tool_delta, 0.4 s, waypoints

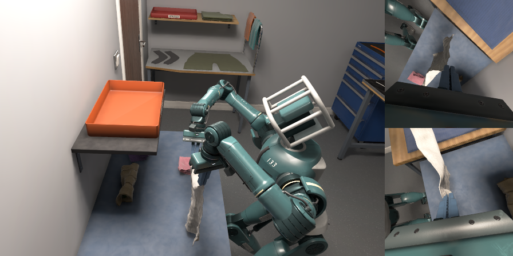R 51 773 908, -5 83 -55, -100 -2 6, 2. L 70 664 672, -14 99 8, -90 -9 -43, 2. Base. Camera 1028, 3 56 83, 100 -6 0

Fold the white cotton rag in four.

R533485457498478495499 L525506510504497529498 B500500500
